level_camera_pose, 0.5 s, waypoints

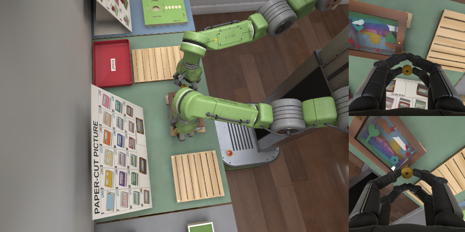R 90 817 446, 1 100 0, -83 0 56, 18, tips 19 -16 146, 18 18 146, -18 6 145, -18 -4 146. L 69 830 250, 0 100 -1, 29 0 -96, 0, tips 18 6 145, 18 -5 145, -18 -16 146, -18 19 146. Base. Camera 941, 4 94 34, 100 -5 0
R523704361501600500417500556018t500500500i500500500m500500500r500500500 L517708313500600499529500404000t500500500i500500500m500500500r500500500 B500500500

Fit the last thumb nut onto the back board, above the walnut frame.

R523704361500600500417500556004t500515493i501479491m500480490r500519490 L521707318500600500562500422000t500488494i500519490m500520490r500479491
